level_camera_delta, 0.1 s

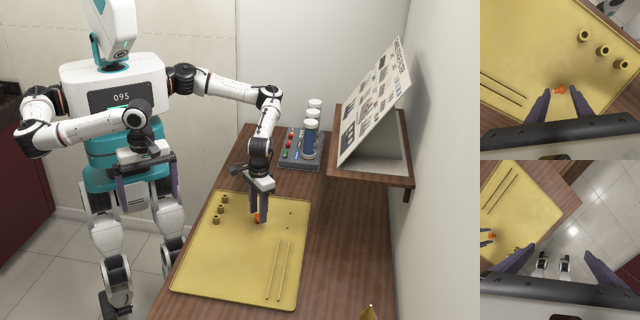R -256 733 979, 0 100 0, -92 0 -40, 128. L 48 941 1169, 0 100 0, -48 0 88, 50. Base. Camera 985, -1 53 85, 100 1 0

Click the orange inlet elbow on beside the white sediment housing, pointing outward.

R500500500 L500514500500500500500 B500500500
